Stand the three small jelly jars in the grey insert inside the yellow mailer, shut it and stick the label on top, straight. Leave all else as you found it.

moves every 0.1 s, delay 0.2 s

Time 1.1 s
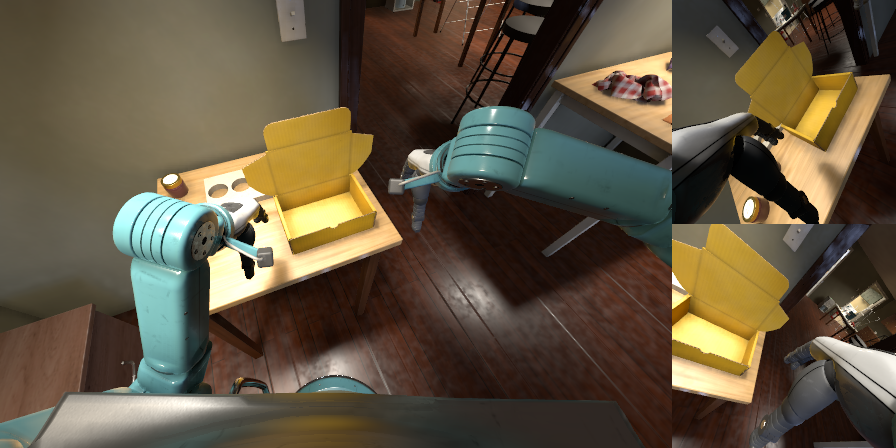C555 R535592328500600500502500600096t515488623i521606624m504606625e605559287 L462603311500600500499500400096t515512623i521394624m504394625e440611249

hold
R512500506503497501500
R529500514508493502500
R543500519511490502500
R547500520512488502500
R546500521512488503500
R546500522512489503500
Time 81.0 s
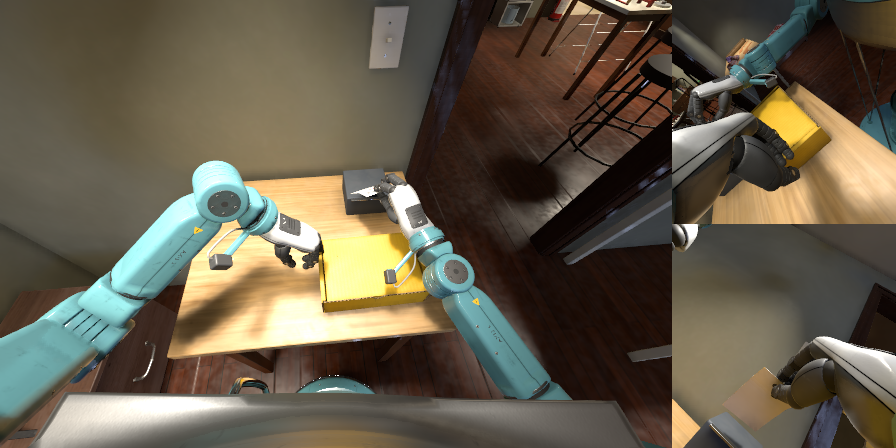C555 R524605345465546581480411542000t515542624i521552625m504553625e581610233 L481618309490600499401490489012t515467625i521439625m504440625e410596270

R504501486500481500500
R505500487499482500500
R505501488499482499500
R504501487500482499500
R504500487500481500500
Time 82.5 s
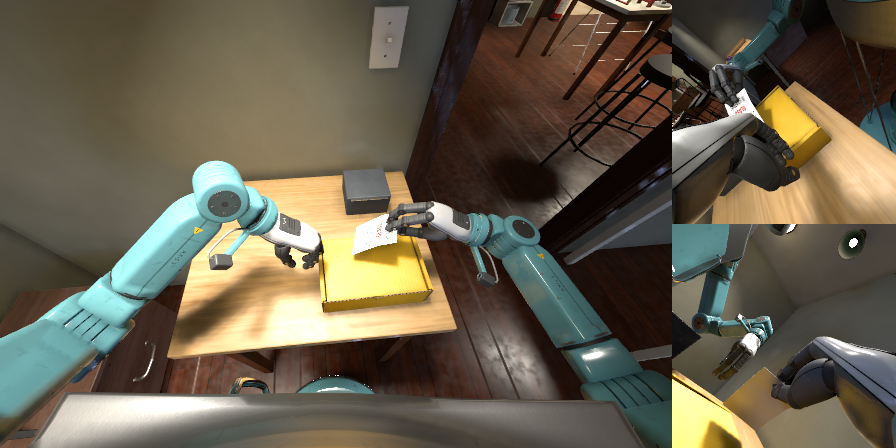C555 R528606321414549515451413507000t515542624i521552625m504553625e596601247 L481618309490600499401490489012t515467625i521439625m504440625e410596270

R502505490500485499500 L520502502
R501512495500492497500 L523502503
R500517499500498495500 L523501503
R500520500500500495500 L523501503500499500500
R500520500500500495500 L524502503
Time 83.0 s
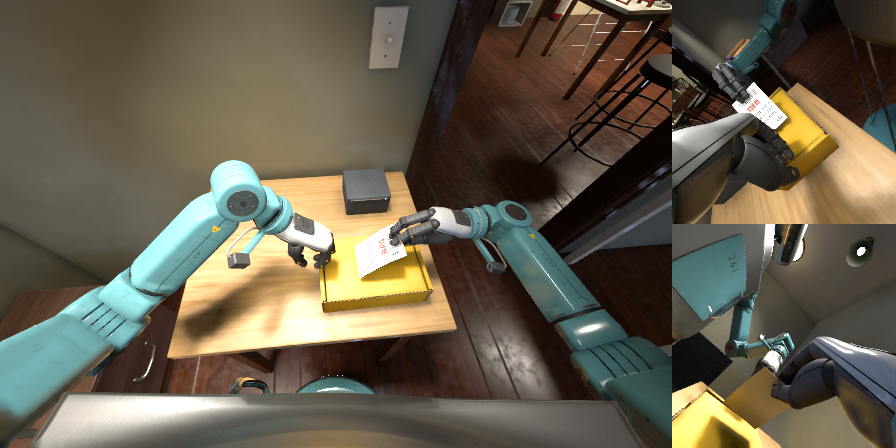C555 R530608315415551492449414495000t516542624i521552625m505553625e595599256 L488619310490599499401490489012t515467625i521439625m504440625e416597272

R500520500501500495500 L525504503
R500520500501500495500 L526506503
R500520500501500495500 L525507503
R500516500500500496500 L521508502
R500509500 L513510501
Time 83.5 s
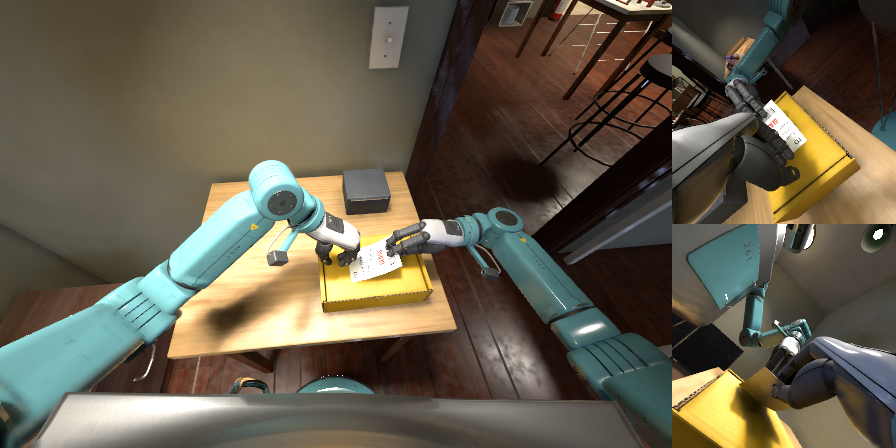C555 R530619315419559492442419494000t516542624i521552625m505553625e595599257 L500620312490599498401490489012t515467625i521439625m504440625e427597276

R500503500 L506512501
L502513500
L501511500
L500506500
L499505500
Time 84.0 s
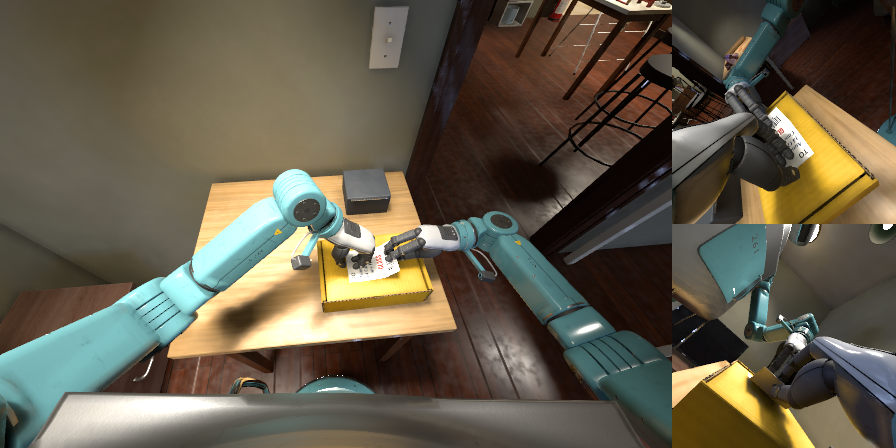C555 R530624315422562492439421494000t516542624i521552625m505553625e594599257 L507626312490599499401490489012t515467625i521439625m504440625e432598276

L499505500500500501500
hold
Rt501508497i500494498m500496498 Li500497501
Rt500503499i500498499m500498499 Lm500498501
Rt500499500i500501500m500501500 Li500496502
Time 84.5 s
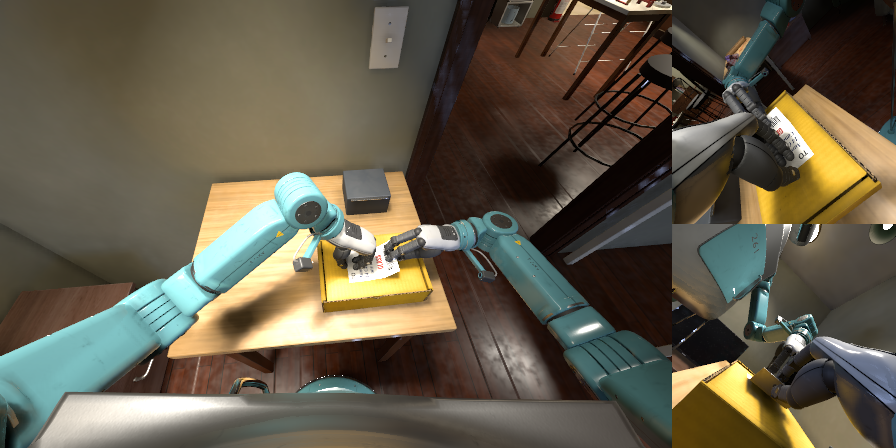C555 R530624316422562492439421494000t515542624i521552625m505553625e594599257 L508626312491600499401490489011t515467625i521442625m504441625e432599276

Rt500499500
Rt500498500i500502500m500502500 Li500495502
Rt500498500i500503500m500503500 Lm500498501
Rt500494500i500506500m500506500 Li500494501
Rt500493500m500506500 Li501493501
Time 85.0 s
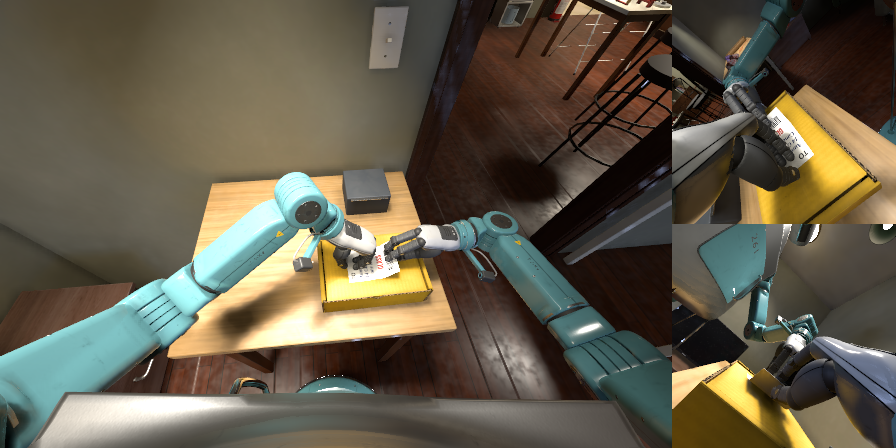C555 R530624315422562492439421494000t515540624i521554625m505554625e594599257 L508626312491600499401491489011t515467625i521442625m504440625e432599276

Rt500492500i500504500
Rt500494500
Li500493502m500498501
R502500501m499500500
R504501501
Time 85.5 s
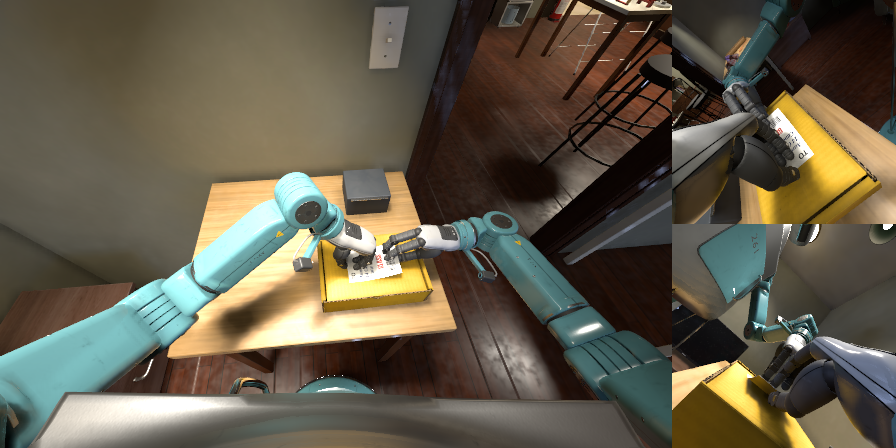C555 R530624315422562492439421494014t515531624i521560625m505561625e594599257 L508626312491600499401490489011t515467625i521441625m504440625e432599276

R508501502 Li500493502
R514500502t500500501 L499505500
R521497503t500500501 L506504501
R524495503t500498500i500505500m500504500 L513504502i500497502
R528488501500502499500t500493499i500510500m500510500 L519503502i500495502m500499501
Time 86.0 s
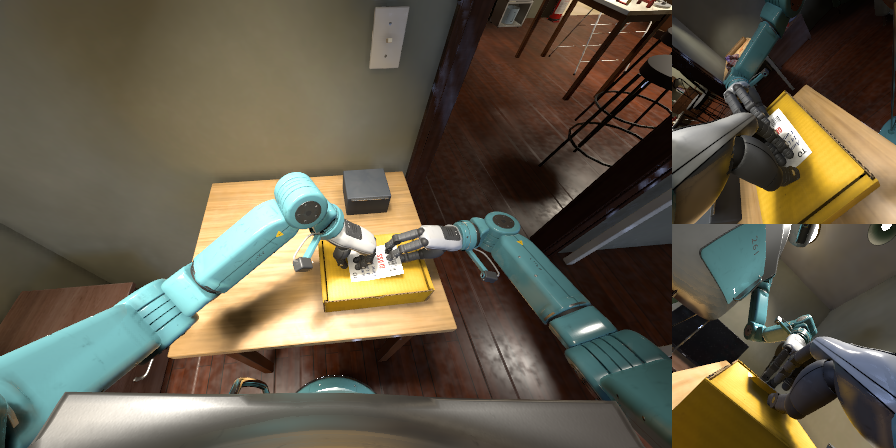C555 R533624316421561492439421494016t515530624i521560625m504561625e595598258 L508626312491600499401491489013t515467625i521438626m504439625e432599276

R534479498500504498500t500488499i500515500m500515500 L520503502
R537474496500505498500t500484500i500517500m500516500 L521503502i501493501
R538472496500506499500t500485500i500515500m500515500e524488482 L520503502i501493501
R538472496500506499500 L520503502i501492501
R536474496500505499500t500495500 L520503502m500497501
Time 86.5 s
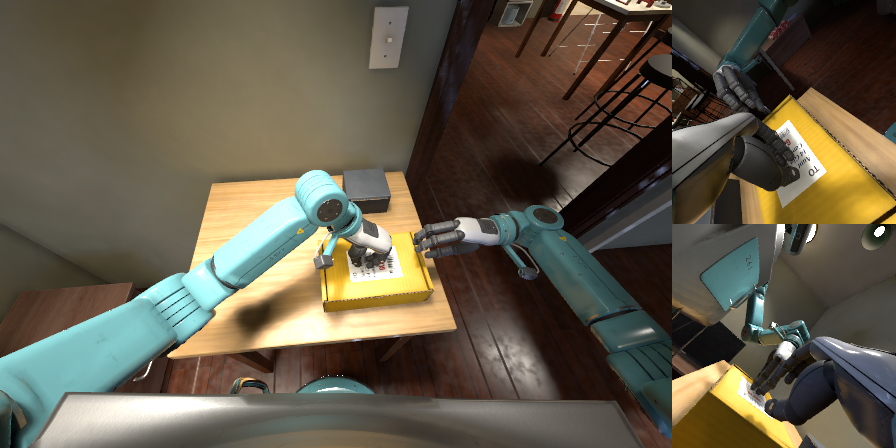C555 R548616316423563496437423497041t515519624i521575625m504575625e605593254 L516626314490599499401490489011t515467625i521441625m504440625e440597278

R524483497500503499500 L520503502
R510493499 L519503502e514493506
L513503502m499497501e508494506
hold
hold
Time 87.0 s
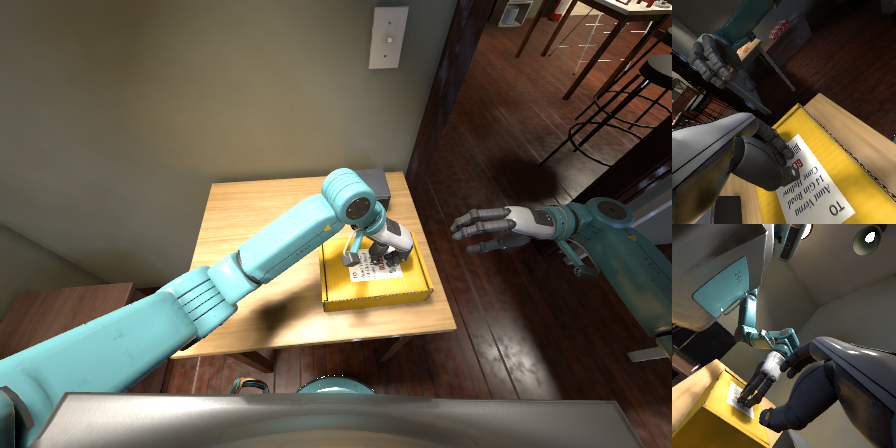C555 R562605314424565502435424501060t515509624i521584625m504585625e614587247 L526626315490599499401490489012t515467625i521439625m504440625e448595280

Lm500497501
Li500495502
L499496500t500505500i500489502m500491501e497497504
L498484500t500511500i500482501m500485501e496493509
L492472497500498499500t500516500i500480499m500484500e490495507
L478468491501495496500t500518499m500485499
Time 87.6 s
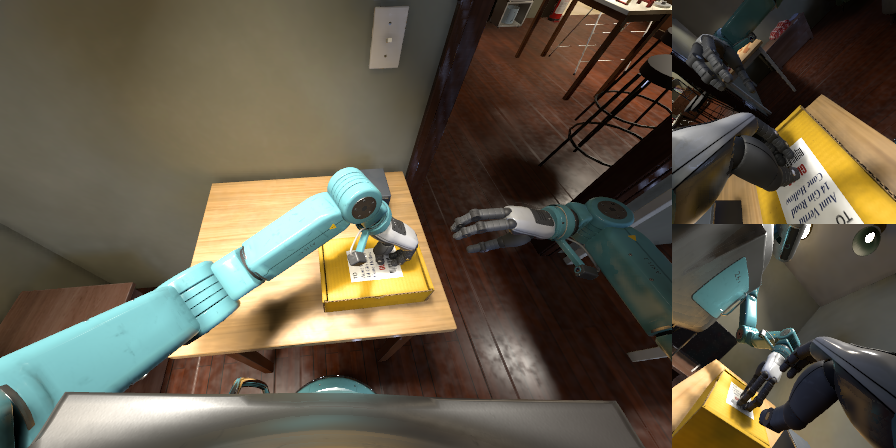C555 R562605314424565502435424501060t515509624i521584625m504585625e614587247 L528626315490599499401490489016t515467625i521436626m504437626e448594282

L466468487501492494500t500515500m500489499
L460469485501491493500t500509500
L458469484501491493500e475517477
L457469483501490494500e488522469
L464476486501491495500e496518473
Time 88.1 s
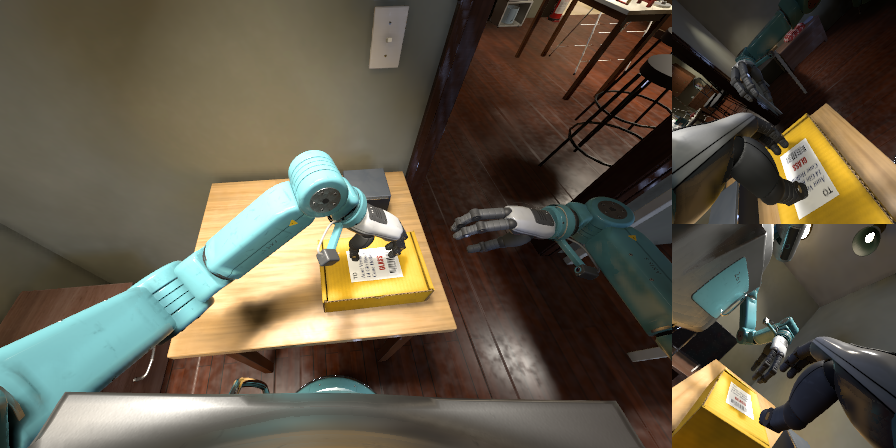C555 R562605314424565502435424501060t515509624i521584625m504585625e614587247 L516610310498600500402498479059t515489625i521416625m504416625e436595281

L481488492e499508486
L494497498
hold
hold
hold
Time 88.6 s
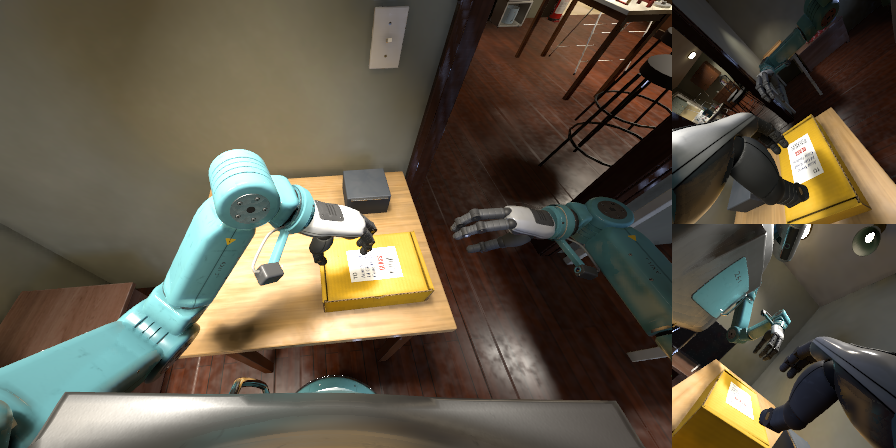C555 R562605314424565502435424501060t515509624i521584625m504585625e614587247 L502600305505600502405506468060t515490625i521416625m504415625e432602270

hold
hold
hold
hold
hold
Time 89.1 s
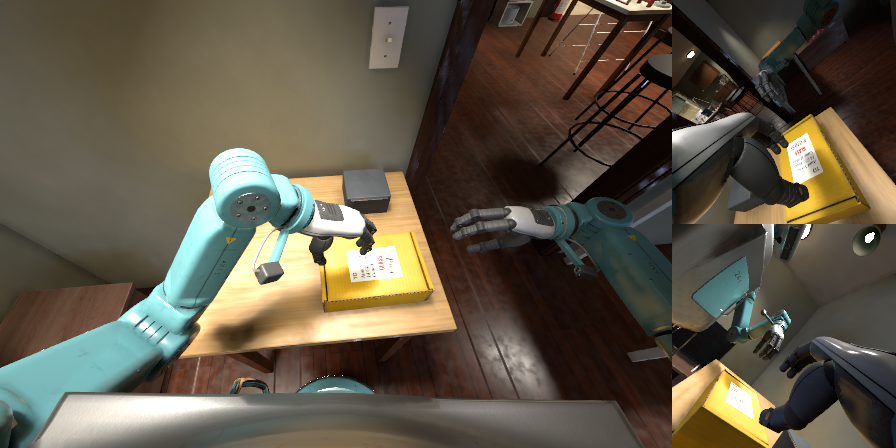C555 R562605314424565502435424501060t515509624i521584625m504585625e614587247 L502600305505600502405505468060t515490625i521416625m504415625e433602271

hold
hold
hold
hold
hold
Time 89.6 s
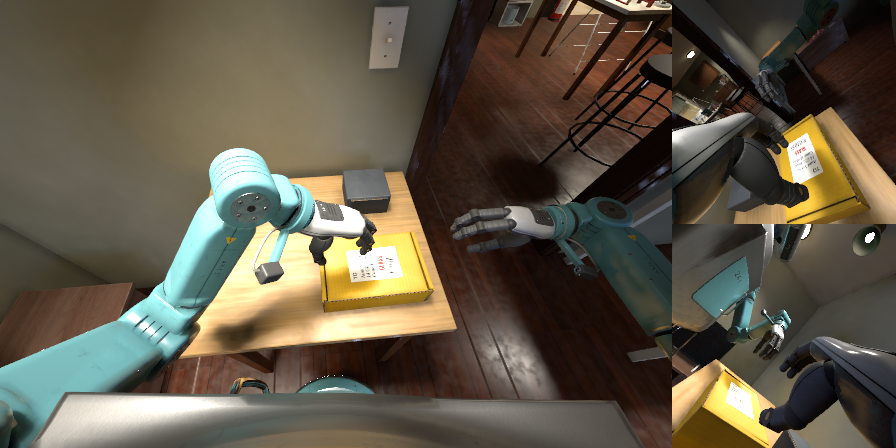C555 R562605314424565502435424501060t515509624i521584625m504585625e614587247 L502600305505600502405505468060t515490625i521416625m504415625e433602271

done
